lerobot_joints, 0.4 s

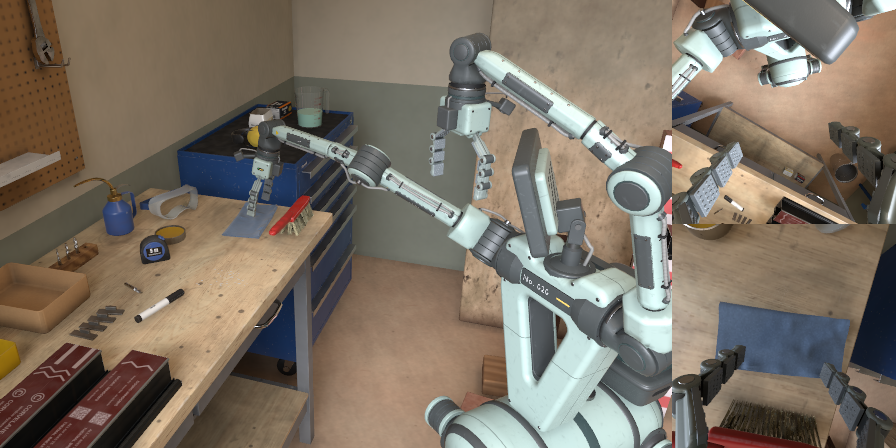R joints 127 36 107 38 48 80 -29, 466 -789 203, 17 -15 -97, -66 -75 0, 104. L joints 162 1 -106 59 -20 115 -115, 327 -66 506, 0 0 -100, 0 100 0, 116. Torso joints 246. Camera 979 731 926, -40 -80 -44, -89 45 0
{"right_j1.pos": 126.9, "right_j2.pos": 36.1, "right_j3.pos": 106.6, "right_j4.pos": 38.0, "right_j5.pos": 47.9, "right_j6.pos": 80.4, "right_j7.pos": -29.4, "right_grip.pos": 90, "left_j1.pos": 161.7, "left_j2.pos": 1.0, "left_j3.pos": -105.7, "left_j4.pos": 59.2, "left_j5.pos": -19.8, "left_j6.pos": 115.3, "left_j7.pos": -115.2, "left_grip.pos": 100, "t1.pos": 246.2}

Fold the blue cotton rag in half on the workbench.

{"right_j1.pos": 125.9, "right_j2.pos": 37.7, "right_j3.pos": 107.5, "right_j4.pos": 34.0, "right_j5.pos": 49.7, "right_j6.pos": 77.3, "right_j7.pos": -27.8, "right_grip.pos": 40, "left_j1.pos": 161.7, "left_j2.pos": 1.0, "left_j3.pos": -105.7, "left_j4.pos": 59.2, "left_j5.pos": -19.8, "left_j6.pos": 115.3, "left_j7.pos": -115.2, "left_grip.pos": 100, "t1.pos": 246.1}
